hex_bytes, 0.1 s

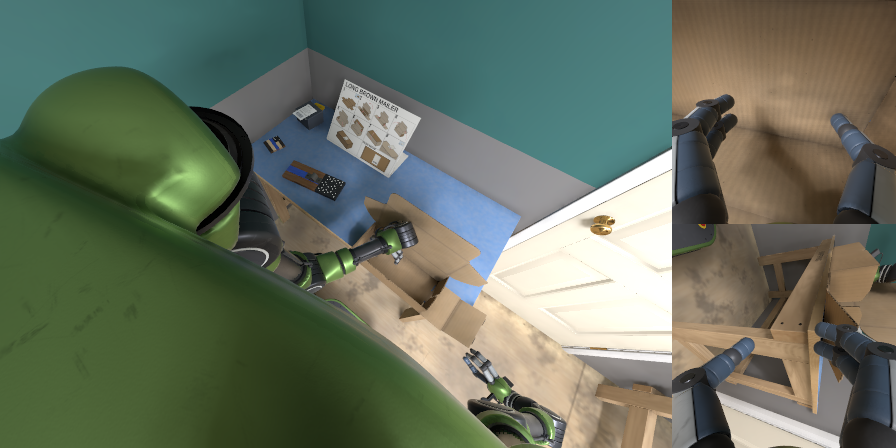R 489 960 -80, -51 36 78, -20 -93 30, 64, tips 0 -41 141, 12 40 142, -12 40 142. L 206 898 308, 17 98 -10, -73 20 66, 106, tips 0 62 145, 12 -61 146, -12 -60 147. Base. Camera 1779, 0 90 44, 100 0 0

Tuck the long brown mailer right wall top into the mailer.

7FE87A86C7898058077D280080080080080080080080080080080080080080080024A800800800800800800800800800800800800
